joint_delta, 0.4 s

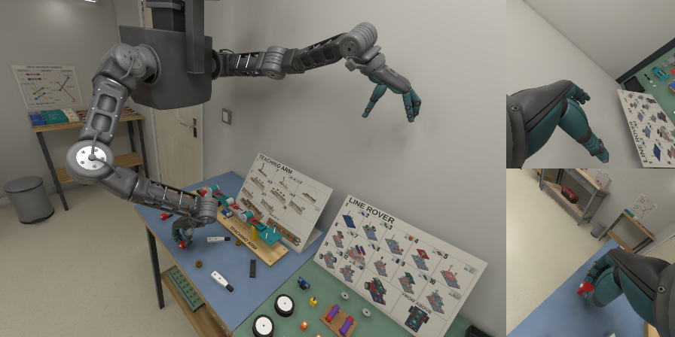R joints 28 46 -74 90 73 -87 -138, 268 -264 899, 0 0 -100, -100 0 0, 15, tips 15 31 124, 24 61 125, 6 61 125, -10 40 61. L joints 95 -7 -63 27 34 -73 28, 790 54 1452, 14 25 -96, -99 2 -14, 96, tips 15 12 123, 21 -106 124, 4 -106 125, -13 -107 122. Torso joints 624. Base. Camera 771 -719 1591, -40 78 -47, 86 50 10

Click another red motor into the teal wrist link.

R513483574507595534700485t503526490i498488496m499487494r500501497 Lt500500500i500500500m500500500
